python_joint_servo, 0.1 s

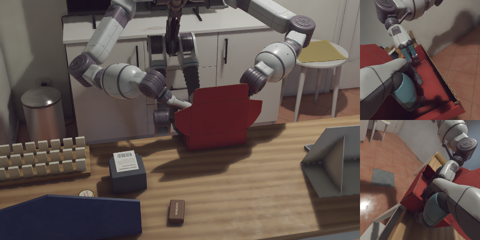R joints 77 37 -46 95 80 -72 -57, 759 -104 813, 22 3 -98, -3 100 2, 18, tips 21 42 151, 30 80 154, 6 80 154. L joints 103 38 -85 88 100 -52 -47, 775 49 804, 9 -1 -100, -7 100 -2, 37, tips 20 -30 153, 30 -86 154, 5 -88 154. Torso joints 391. Base. Camera 2344 -413 1902, -83 15 -54, 18 98 0
right.servo_j([1.352, 0.649, -0.806, 1.652, 1.405, -1.258, -0.987])
right.gripper.move(0.018)
right.move_thumb(0.021, 0.042, 0.151)
right.move_index(0.030, 0.080, 0.154)
right.move_middle(0.006, 0.080, 0.154)
left.servo_j([1.804, 0.669, -1.480, 1.536, 1.741, -0.906, -0.817])
left.gripper.move(0.037)
left.move_thumb(0.020, -0.030, 0.153)
left.move_index(0.030, -0.086, 0.154)
left.move_middle(0.005, -0.088, 0.154)
torso.move(0.391)
base.move(0.000, 0.000, 0.000)

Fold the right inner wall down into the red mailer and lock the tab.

right.servo_j([1.350, 0.647, -0.810, 1.641, 1.403, -1.260, -0.994])
right.gripper.move(0.000)
right.move_thumb(0.024, 0.061, 0.144)
right.move_index(0.029, 0.063, 0.148)
right.move_middle(0.006, 0.071, 0.150)
left.servo_j([1.785, 0.666, -1.477, 1.522, 1.752, -0.895, -0.842])
left.gripper.move(0.040)
left.move_thumb(0.021, -0.028, 0.153)
left.move_index(0.030, -0.088, 0.155)
left.move_middle(0.006, -0.088, 0.154)
